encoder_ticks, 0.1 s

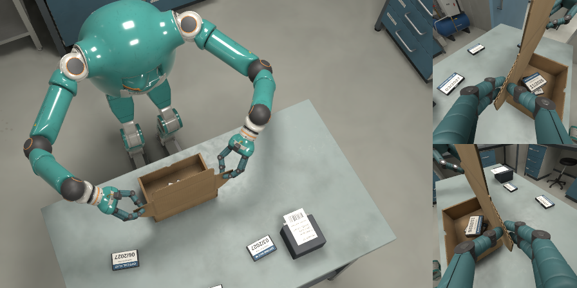R joints 86 63 -24 75 102 -74 57, 676 -207 1045, 40 70 -60, 87 -50 -1, 1, tips 0 -11 145, 12 6 146, -12 10 147. L joints 92 54 -29 79 -87 71 -112, 679 106 1045, 39 -69 -61, -87 -49 0, 2, tips 0 11 145, 12 -6 147, -12 -10 147. Torso joints 388. Base. Camera 1249 -215 2620, -39 19 -90, 42 91 1
3031,2767,1774,2906,3204,1202,2697,1,0,-11,145,12,6,146,-12,10,147,3095,2663,1719,2947,1053,2860,772,2,0,11,145,12,-6,147,-12,-10,147,388,0,0,2048

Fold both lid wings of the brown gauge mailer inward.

2998,2807,1765,3018,3136,1272,2854,0,0,-4,142,12,2,143,-12,1,143,3077,2693,1700,3046,970,2814,935,0,0,2,141,12,-2,144,-12,-3,143,388,0,0,2048
